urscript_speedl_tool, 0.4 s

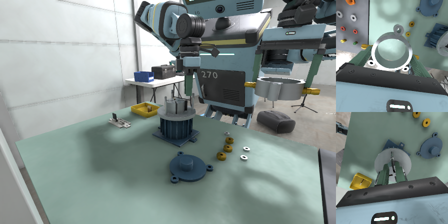R 72 133 549, 0 100 1, 9 1 -100, 18. L 292 68 405, -1 100 0, -76 0 65, 104. Base. Camera 311, 0 36 93, 100 1 0

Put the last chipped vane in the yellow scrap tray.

speedl(in_tool([-0.035, -0.036, -0.073, -0.01, -0.01, -1.15]), a=5) # right
rq_move(214) # right
speedl(in_tool([0.000, 0.000, 0.000, 0.00, 0.00, 0.00]), a=5) # left
rq_move(47) # left
set_base([0.000, 0.000, 0.000])
